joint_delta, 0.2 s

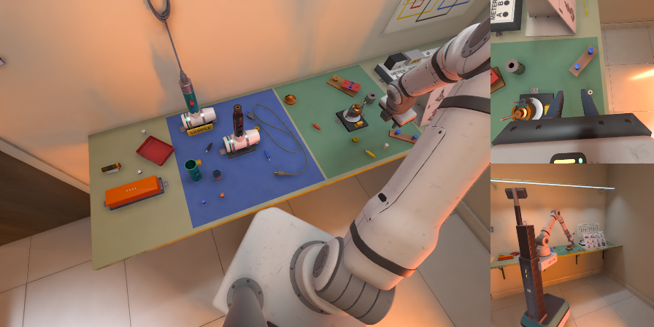R joints 1 39 105 -53 22 86, 674 -75 117, 37 -31 -88, -64 -77 0, 33. Torso joints 528. Base. Head 28 63. Camera -20 180 739, 40 21 -89, 47 -88 0

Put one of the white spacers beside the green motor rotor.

R537512519490487521500 B500500500
